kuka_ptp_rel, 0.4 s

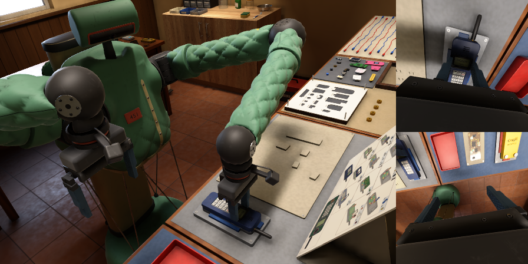R joints -1 117 22 123 -57 91 -142, 529 -438 260, 0 0 -100, 0 -100 0, 110. L joints 108 10 -102 99 -74 78 -97, 673 -192 47, 1 0 -100, -5 -100 0, 43. Torso joints 493. Camera 954 -671 659, -53 65 -54, 81 57 -11

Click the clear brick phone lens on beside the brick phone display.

L: GRIP(58.2)
